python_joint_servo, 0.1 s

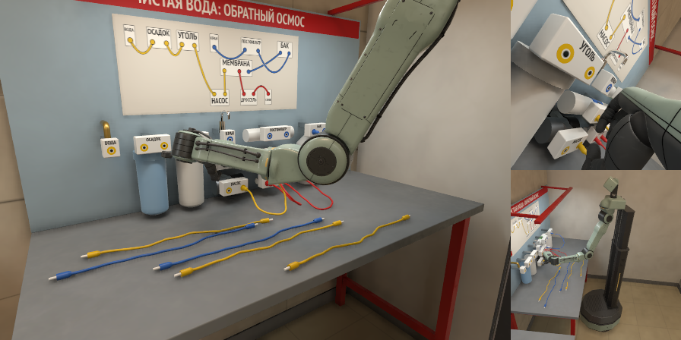R joints -18 20 76 -71 -90 87, 676 -53 153, 24 -51 -83, 23 -80 56, 11, tips 23 35 129, 23 78 131, 8 53 89, -13 49 79. Torso joints 724. Base. Camera -41 609 396, 64 -73 -24, -76 -65 -1
arm.servo_j([-0.306, 0.354, 1.332, -1.239, -1.567, 1.524])
arm.gripper.move(0.011)
arm.move_thumb(0.023, 0.035, 0.129)
arm.move_index(0.023, 0.078, 0.131)
arm.move_middle(0.008, 0.053, 0.089)
arm.move_ring(-0.013, 0.049, 0.079)
torso.move(0.724)
base.move(0.000, 0.000, 0.000)

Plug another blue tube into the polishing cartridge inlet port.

arm.servo_j([-0.354, 0.359, 1.353, -1.088, -1.494, 1.464])
arm.move_thumb(0.022, 0.035, 0.129)
arm.move_index(0.024, 0.077, 0.130)
arm.move_middle(0.007, 0.052, 0.089)
arm.move_ring(-0.013, 0.049, 0.080)
